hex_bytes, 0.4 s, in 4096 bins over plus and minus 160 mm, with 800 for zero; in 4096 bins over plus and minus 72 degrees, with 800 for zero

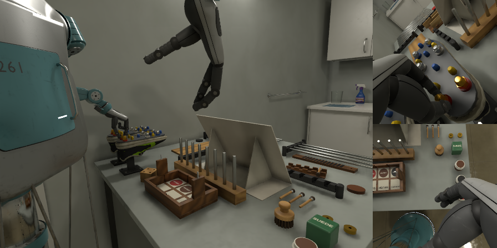R -19 -8 393, -69 65 32, 71 70 10, 96, tips 15 -12 123, 21 106 124, 4 106 125. L -328 230 1010, -1 100 0, -85 -1 -52, 3, tips 20 -34 124, 15 -59 126, 7 -45 63. Base. Camera 416, -1 18 98, 100 4 0

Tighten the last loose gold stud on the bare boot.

8008008008008008000008008008008008008008008008008017DD7FB7FE7F2C62FFF7E97FF80B800800800800800800800800800
